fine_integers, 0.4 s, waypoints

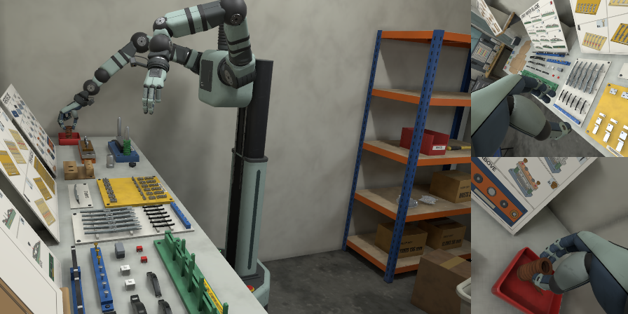R 667 -251 78, 1 0 -100, 100 -10 1, 23, tips 12 20 104, 20 55 105, 5 56 105, -8 37 47. L 470 462 281, 0 -1 -100, -36 -93 1, 45, tips 13 -10 104, 20 -68 105, 5 -68 105, -8 -34 55. Base. Camera 734 1626 470, -41 -87 -26, -91 41 8
66692,-25113,7799,23235,21102,82,2267,1182,2029,10419,2007,5493,10545,488,5619,10536,-841,3655,4684,47017,46161,28091,30809,-5740,48,4496,1259,-1044,10442,2020,-6811,10547,504,-6789,10547,-818,-3363,5536,0,0,0

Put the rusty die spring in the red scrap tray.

66770,-25129,7011,23225,21089,102,796,1180,2836,10229,1943,5028,10388,489,5300,10385,-838,3675,4656,47014,46161,28097,30807,-5739,52,4479,1268,-1083,10440,2017,-6863,10544,501,-6794,10543,-817,-3363,5546,-9,-4,0
